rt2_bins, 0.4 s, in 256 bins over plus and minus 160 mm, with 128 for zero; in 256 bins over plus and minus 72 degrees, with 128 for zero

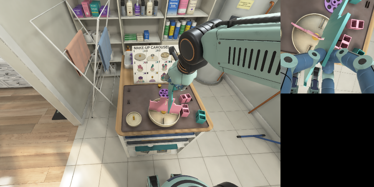R 386 33 1192, 42 -10 -90, -23 -97 0, 0, tips 0 -10 146, 5 4 145, -5 4 146. Base. Camera 50 206 1533, 64 -4 -77, -6 -100 0

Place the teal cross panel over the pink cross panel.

0 129 130 124 128 128 128 197 128 128 128 128 128 128 128 128 128 128 128 128
